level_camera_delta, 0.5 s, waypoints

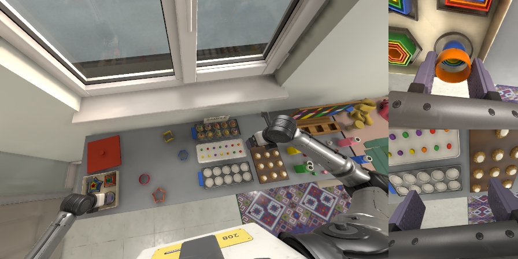R 301 603 169, 0 100 0, 98 0 20, 94. L -472 784 -85, 0 100 0, 99 0 14, 48. Head -12 69. Camera 839, 0 93 36, 100 0 0

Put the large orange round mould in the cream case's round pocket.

R500500500500500500500 L500519499500500500496 E499500
